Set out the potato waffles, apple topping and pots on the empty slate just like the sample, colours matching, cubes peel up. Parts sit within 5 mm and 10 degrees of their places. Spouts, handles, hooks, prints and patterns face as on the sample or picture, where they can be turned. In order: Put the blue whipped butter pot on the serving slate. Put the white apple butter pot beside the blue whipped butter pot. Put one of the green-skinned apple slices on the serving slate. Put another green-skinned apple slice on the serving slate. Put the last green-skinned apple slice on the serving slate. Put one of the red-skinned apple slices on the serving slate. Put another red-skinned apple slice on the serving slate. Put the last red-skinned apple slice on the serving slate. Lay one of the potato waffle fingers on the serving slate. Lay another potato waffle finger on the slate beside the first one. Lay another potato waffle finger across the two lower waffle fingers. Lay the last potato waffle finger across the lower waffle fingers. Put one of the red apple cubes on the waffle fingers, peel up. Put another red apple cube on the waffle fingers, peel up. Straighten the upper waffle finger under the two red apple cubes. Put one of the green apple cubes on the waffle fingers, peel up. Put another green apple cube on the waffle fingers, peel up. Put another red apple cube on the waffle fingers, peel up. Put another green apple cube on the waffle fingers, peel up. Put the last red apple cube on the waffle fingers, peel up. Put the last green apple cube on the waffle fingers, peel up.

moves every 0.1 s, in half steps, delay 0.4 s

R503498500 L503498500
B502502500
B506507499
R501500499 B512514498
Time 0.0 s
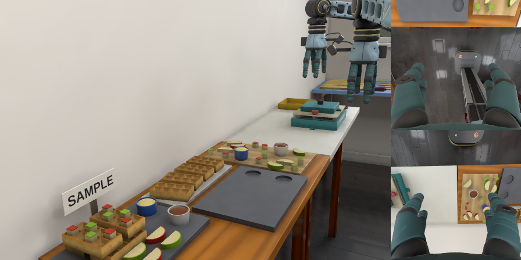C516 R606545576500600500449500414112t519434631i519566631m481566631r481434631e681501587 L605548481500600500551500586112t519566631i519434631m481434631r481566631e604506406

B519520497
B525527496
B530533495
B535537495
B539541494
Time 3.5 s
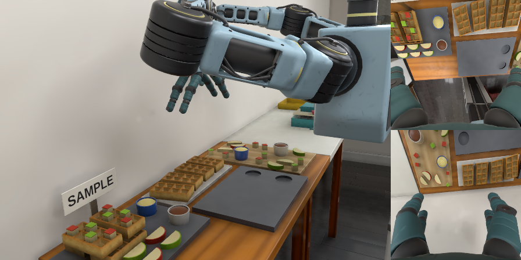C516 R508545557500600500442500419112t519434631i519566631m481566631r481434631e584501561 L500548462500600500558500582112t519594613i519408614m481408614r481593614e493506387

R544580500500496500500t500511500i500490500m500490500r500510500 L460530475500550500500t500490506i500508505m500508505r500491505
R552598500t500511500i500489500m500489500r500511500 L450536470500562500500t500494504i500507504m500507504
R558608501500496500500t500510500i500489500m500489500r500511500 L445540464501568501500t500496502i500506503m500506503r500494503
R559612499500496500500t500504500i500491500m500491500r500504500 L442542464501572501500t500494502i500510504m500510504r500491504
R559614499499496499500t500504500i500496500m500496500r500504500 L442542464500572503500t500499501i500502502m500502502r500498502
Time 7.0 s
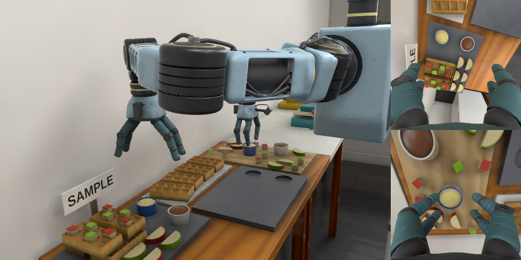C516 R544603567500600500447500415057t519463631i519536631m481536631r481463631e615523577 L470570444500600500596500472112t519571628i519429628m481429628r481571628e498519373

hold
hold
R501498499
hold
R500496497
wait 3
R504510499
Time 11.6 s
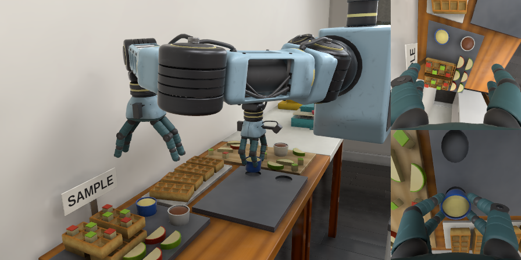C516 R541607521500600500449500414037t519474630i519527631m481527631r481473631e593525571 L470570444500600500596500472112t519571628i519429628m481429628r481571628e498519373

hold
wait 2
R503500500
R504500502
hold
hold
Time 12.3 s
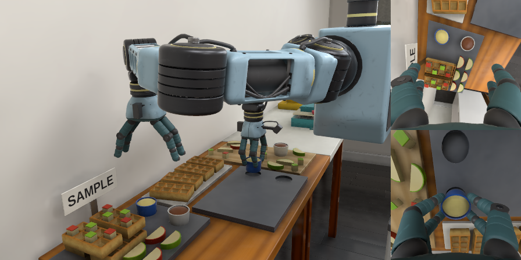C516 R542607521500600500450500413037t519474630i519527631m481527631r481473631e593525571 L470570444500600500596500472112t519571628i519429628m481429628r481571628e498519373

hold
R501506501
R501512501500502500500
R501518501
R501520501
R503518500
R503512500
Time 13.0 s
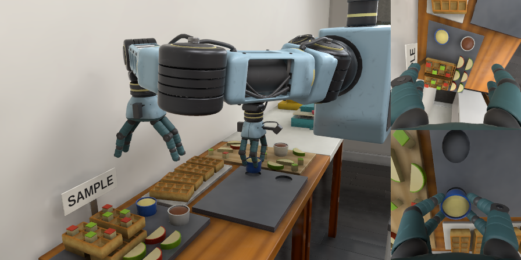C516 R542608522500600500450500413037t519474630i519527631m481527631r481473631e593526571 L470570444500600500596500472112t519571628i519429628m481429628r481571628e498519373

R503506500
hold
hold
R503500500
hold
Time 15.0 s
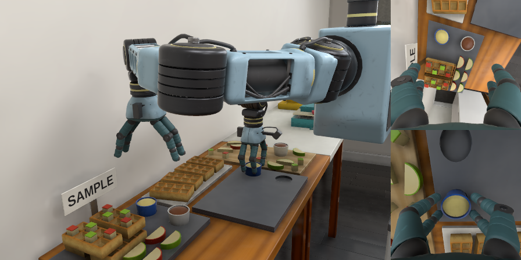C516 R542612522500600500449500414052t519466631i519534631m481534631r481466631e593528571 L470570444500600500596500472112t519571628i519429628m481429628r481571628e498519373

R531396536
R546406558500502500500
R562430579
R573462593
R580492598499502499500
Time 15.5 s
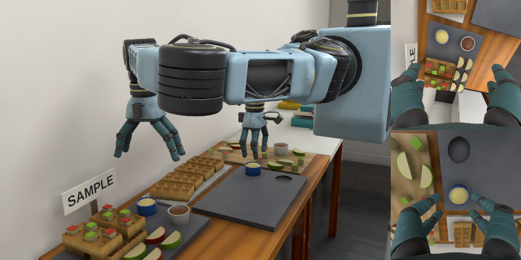C516 R543598524500600500449500414052t519466631i519534631m481534631r481466631e596521573 L470570444500600500596500472112t519571628i519429628m481429628r481571628e498519373

R581518599e626516500
R580536598
R576550593501502499500
R568556584
R560558573
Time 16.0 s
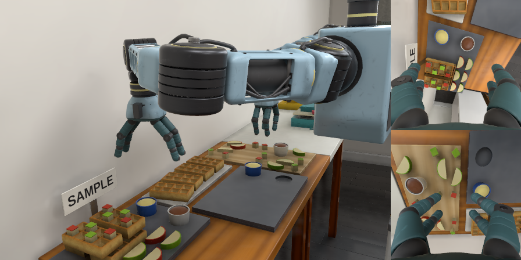C516 R556587541499600499448499414052t519466631i519534631m481534631r481466631e620518577 L470570444500600500596500472112t519571628i519429628m481429628r481571628e498519373

R548552557
R535544541
R523532525
R512520513
R507510504
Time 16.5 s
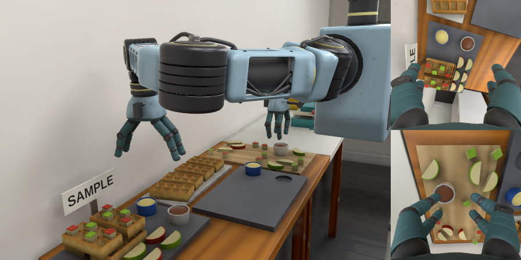C516 R570598560499600499447499415052t519466631i519534631m481534631r481466631e642523575 L470570444500600500596500472112t519571628i519429628m481429628r481571628e498518373

R503504500
hold
hold
hold
hold
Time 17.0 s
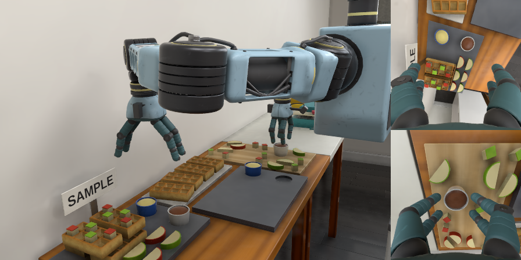C516 R574603565500600500447500415052t519466631i519534631m481534631r481466631e647525573 L470570444500600500596500472112t519571628i519429628m481429628r481571628e498518373

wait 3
R500508497t500497500i500502500m500503500r500497500
R499518499
R499526499i500502500
R500530500
R501526499
R501520499
hold
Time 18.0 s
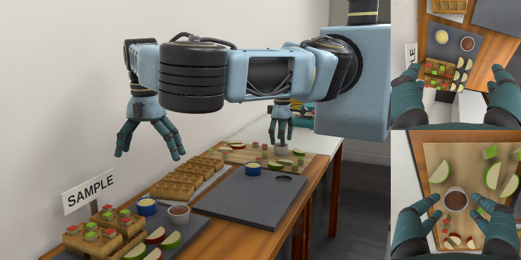C516 R574605564500600500447500415055t519464631i519535631m481536631r481464631e646525573 L470570444500600500596500472112t519571628i519429628m481429628r481571628e498518373

hold
R501502499
hold
R501500499
hold
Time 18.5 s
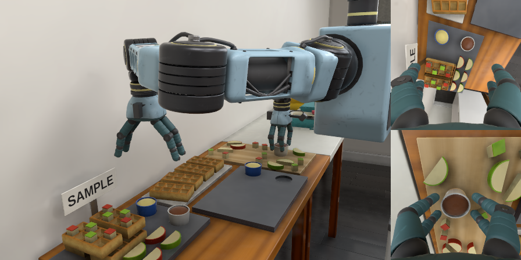C516 R573610564500600500447500415057t519463631i519536631m481537631r481463631e644526574 L470570444500600500596500472112t519571628i519429628m481429628r481571628e498518373

Rt500512500i500488500m500488500r500512500
hold
Rt500501500i500498500m500498500r500502500
Rt500502500i500495499m500495499r500505499
Rt500505499i500491498m500492498r500508498
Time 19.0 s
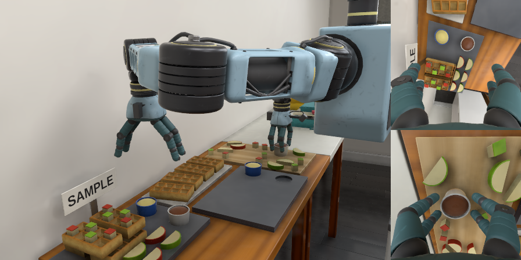C516 R573610564500600500447500415056t519464631i519536631m481537631r481463631e644526574 L470570444500600500596500472112t519571628i519429628m481429628r481571628e498518373

Rt500507499i500489498m500489498r500511498
Rt500507499i500490498r500510498
Rt500506499
R501496499t500505499i500493499m500493499r500508499
R502492496t500503499i500494499m500494499r500506499
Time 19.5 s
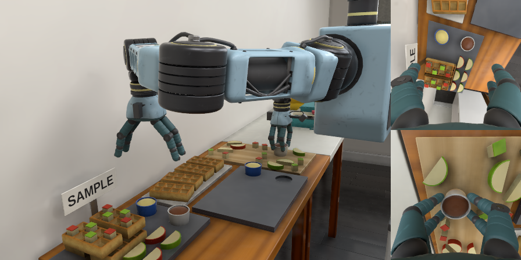C516 R573610564500600500447500415039t519472631i519527631m481527630r481472631e644526574 L470570444500600500596500472112t519571628i519429628m481429628r481571628e498518373

R499482484
R496470466
R491462440
R485462413
R480468393t500505499i500492498m500492498r500508498e444488516
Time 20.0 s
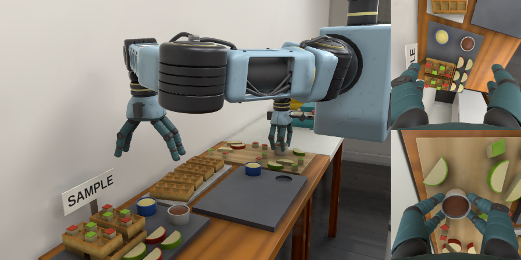C516 R573610564500600500447500415038t519473631i519527631m481527631r481473631e644526574 L470570444500600500596500472112t519571628i519429628m481429628r481571628e498518373

R479476383500498500500i500491498m500491498r500509498e424490519
R479484380i500490498e407490518
R479490378e393496512
R481494389i500491498
R485500410497498500500e421530500 Le499504501
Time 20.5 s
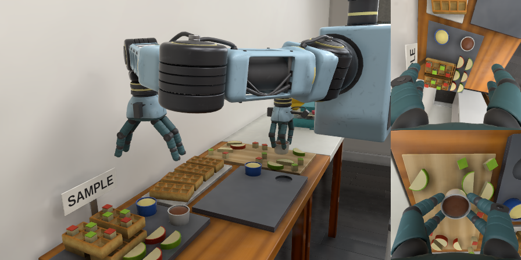C516 R570603548500600500447500415038t519473630i519527631m481527631r481473631e640525575 L470570444500600500596500472112t519571628i519429628m481429628r481571628e498518373

R490502430497496500500e459588492
R492504445e488632481
R495506450499500501500e500650467
R492512445e493654449
R489518436e484648433
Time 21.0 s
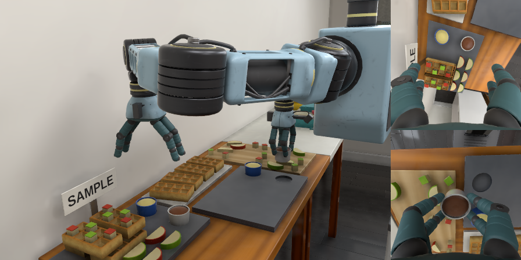C516 R566601525500600501449501414038t519473630i519527631m481527631r481473631e619525578 L470570444500600500596500472112t519571628i519429628m481429628r481571628e498519373

R491524440e482614440
R494526456e487572454
R498520474
R500512489
R503506497
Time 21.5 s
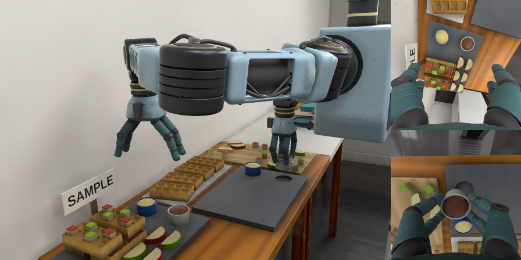C516 R564604513500600500449500414038t519473630i519527631m481527631r481473631e616554570 L470570444500600500596500472112t519571628i519429628m481429628r481571628e498519373

hold
hold
hold
hold
hold
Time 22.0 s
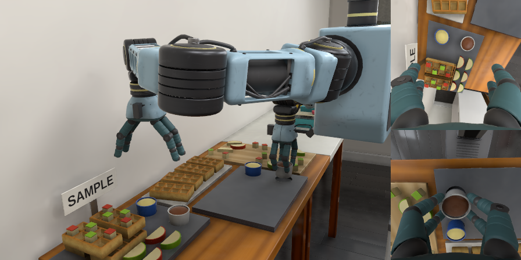C516 R563607509500600500449500414038t519473630i519527631m481527631r481473631e614564564 L470570444500600500596500472112t519571628i519429628m481429628r481571628e498519373

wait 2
R504506502
R504512502500498500500
R504518502
R503520500
R503518500
R503512500
R503506500
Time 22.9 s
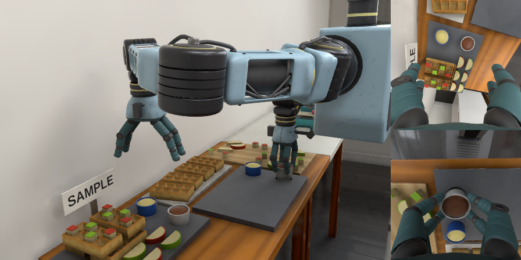C516 R563609509500600500450500414038t519473630i519527631m481527631r481473631e615564564 L470570444500600500596500472112t519571628i519429628m481429628r481571628e498519373

hold
hold
hold
Rt500503500i500495499m500496499r500505499
Rt500499500i500499500m500499500r500499500
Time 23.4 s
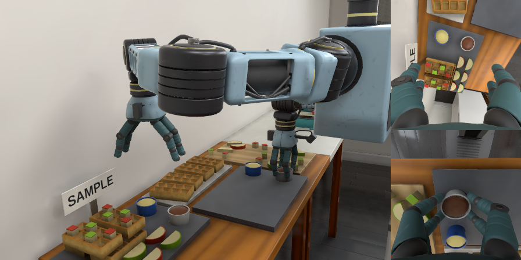C516 R564612509500600500450500413038t519473630i519527631m481527631r481473631e616565564 L470570444500600500596500472112t519571628i519429628m481429628r481571628e498519373

Rt500498500i500502500m500502500r500498500
Rt500496500i500504500m500504500r500496500
Rt500494500i500507500m500506500r500494500
Rm500506500
hold
Rt499499500
R501498499
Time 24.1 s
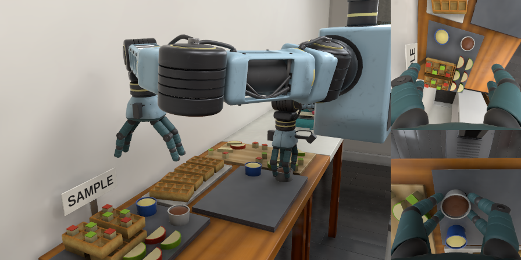C516 R564612509500600500450500413044t519470631i519530631m481529631r481470631e616565564 L470570444500600500596500472112t519571628i519429628m481429628r481571628e498519373

R500492500
R501474504500502500500
R502448511500504500500
R505428528500510500500e505488509
R505416555500518500500e524488511
R513424584500530500500e550480516
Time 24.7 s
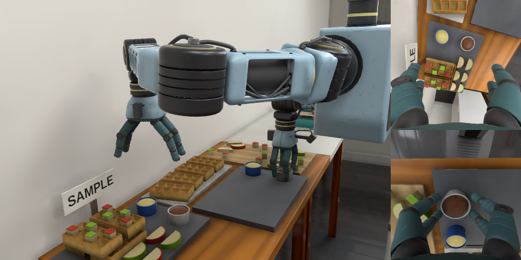C516 R563611509500600500450500413052t518466631i519534631m481534631r481466631e616565564 L470570444500600500596500472112t519571628i519429628m481429628r481571628e498519373

R522444608501538499500e576460525
R530470620501544499500
R538492623501546499500
R548508619501548501500
R558522615501548501500
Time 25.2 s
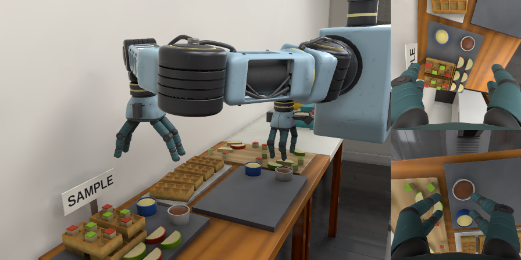C516 R564597517500600500442500419053t518466631i519534631m481534631r481466631e619562566 L470570444500600500596500472112t519571628i519429628m481429628r481571628e498519373

R563528603503544500500
R562532587503538500500
R558532574501534499500
R548528557500524500500
R534522539500516500500
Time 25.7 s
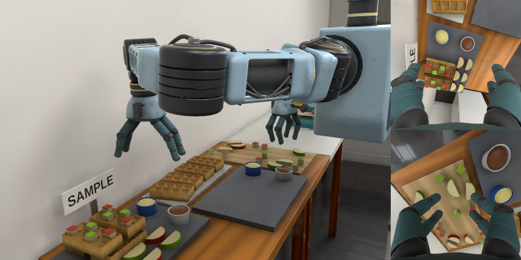C516 R572595543500600499418499443053t518466631i519535631m481534631r481466631e643546571 L470570444500600500596500472112t519571628i519429628m481429628r481571628e498519373

R527516526501512501500
R523512519500510500500
R522512518500510500500
R521512516500510500500
R521514513501510499500
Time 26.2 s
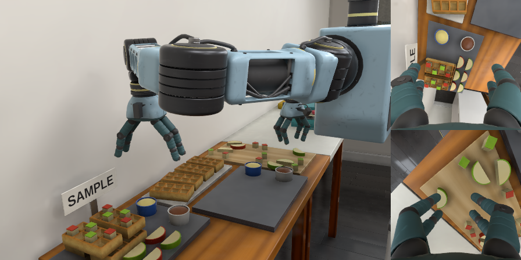C516 R582602558500600500407500463053t518466631i519535631m481534631r481466631e656528569 L470570444500600500596500472112t519571628i519429628m481429628r481571628e498519373

R522518515501510499500
R523520516501510501500e512496495
R518518513
Re510514496
R506506500
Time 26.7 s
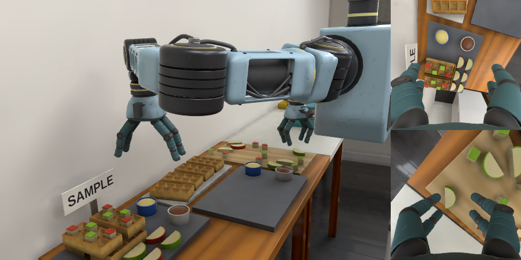C516 R587605562500600500404500471053t518466631i519535631m481534631r481466631e658522568 L470570444500600500596500472112t519571628i519429628m481429628r481571628e498519373

Re503516500
Re503516500
Re506522497 Le497500500
hold
hold
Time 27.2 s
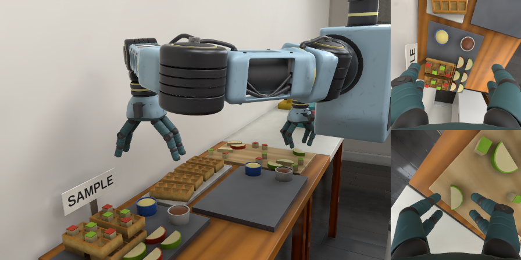C516 R590608565499600500403499475053t518466631i519535631m481534631r481466631e660521566 L470570444500600500596500472112t519571628i519429628m481429628r481571628e498519373

hold
hold
hold
R501500499t500511500i500488500m500489500r500511500
R501504499499500499500t500503500i500495500m500495500r500505500
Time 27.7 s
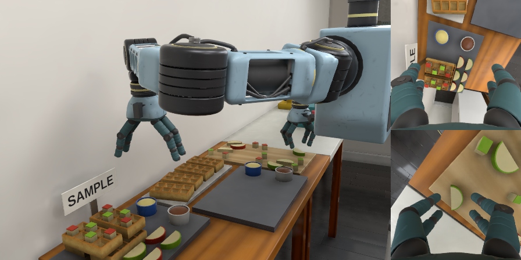C516 R590608565499600500403499475053t518466631i519535631m481534631r481466631e661524566 L470570444500600500596500472112t519571628i519429628m481429628r481571628e498519373

R501512499t500503500
R501518499t500505500i500495500m500495500r500505500e491510505
R501524499t500504500e491510505
R501526499t500505500i500495500e488510505
R501522499t500502500r500503500e490508504
R503518500t500505499i500492498m500493498r500508498e493506504
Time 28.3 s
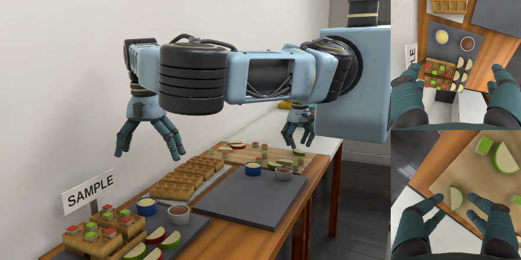C516 R590609565500600500403500475042t518471631i519529631m481529631r481471631e660525566 L470570444500600500596500472112t519571628i519429628m481429628r481571628e498519373

R503512500t500501500i500497500m500498500r500502500e494504503
Rt500504499i500493498m500493498r500506498e496502501
Rt500499501i500503501m500502501r500497501e497502500
Re497502500
R501500499e497502500
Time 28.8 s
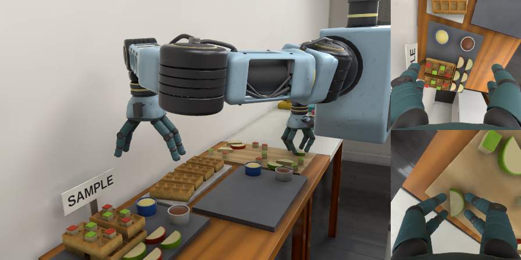C516 R590614565500600499403500475029t518477631i519522631m481523631r481478631e659526567 L470570444500600500596500472112t519571628i519429628m481429628r481571628e498519373

Re497500500
Re497502500
Re497502500
Re497502500
Re497500500
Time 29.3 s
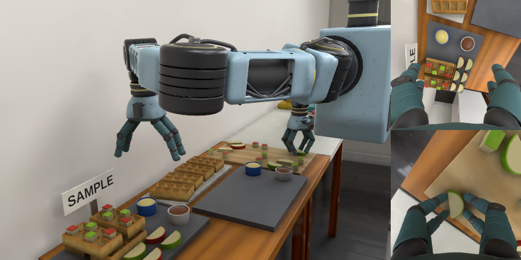C516 R590615565500600500403500475028t518478631i519522631m481522631r481478631e659526567 L470570444500600500596500472112t519571628i519429628m481429628r481571628e498519373

Re497500500
Re497502500
Re499502499
Re499502499
Re497502500
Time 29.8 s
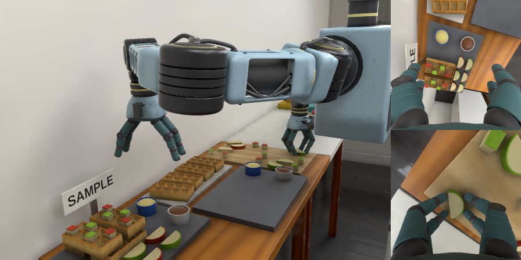C516 R590615565500600500403500475029t518477631i519523631m481523631r481477631e659526567 L470570444500600500596500472112t519571628i519429628m481429628r481571628e498519373

Re497502500
Re497502500
Re497502500
Re497500500
Re497500500
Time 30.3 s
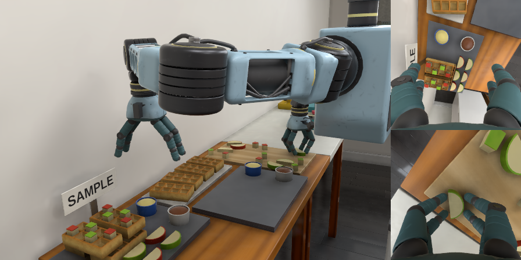C516 R590615565500600500403500475029t518477631i519523631m481523631r481477631e659527567 L470570444500600500596500472112t519571628i519429628m481429628r481571628e498519373

Re497502500
Re497502500
Re497502500
Re497500500
Re497502500
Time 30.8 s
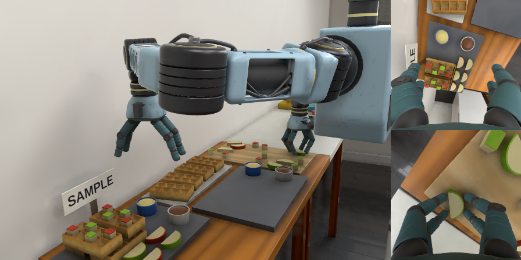C516 R590615565500600500403500475029t518477631i519523631m481523631r481477631e659527567 L470570444500600500596500472112t519571628i519429628m481429628r481571628e498519373

Re497502500
Re497502500
Re497500500
hold
hold
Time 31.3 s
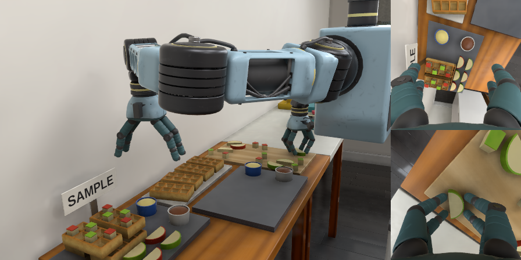C516 R590615565500600500403500475029t518477631i519523631m481523631r481477631e659527567 L470570444500600500596500472112t519571628i519429628m481429628r481571628e498519373

Rt500505500i500495500m500495500r500505500
hold
Rt500506500i500495500r500505500
Rt500502499i500497499r500502499
Rt500504498i500493497m500494498r500506498
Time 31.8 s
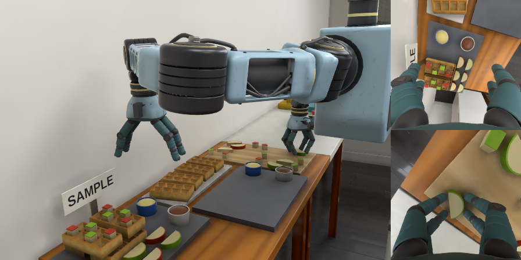C516 R590615565500600500403500475029t518478631i519523631m481523631r481477631e659527567 L470570444500600500596500472112t519571628i519429628m481429628r481571628e498519373

Rt500505498i500491497m500492497r500508497
R501496499r500507498
R500492497500498500500i500493498
R495480486500490500500m500494498
R486468467500476500500
